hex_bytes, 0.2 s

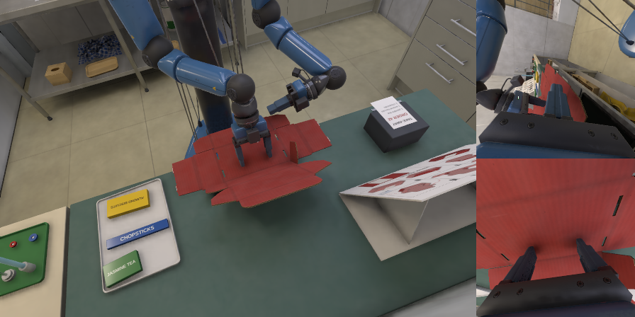R -13 675 453, 11 93 -34, 95 0 32, 79. L 50 658 631, -92 28 -27, 27 96 7, 0. Base. Camera 1514, -8 83 55, 100 10 0

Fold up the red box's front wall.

80080080080080080026E9408F98D78E783B814FFF800800800
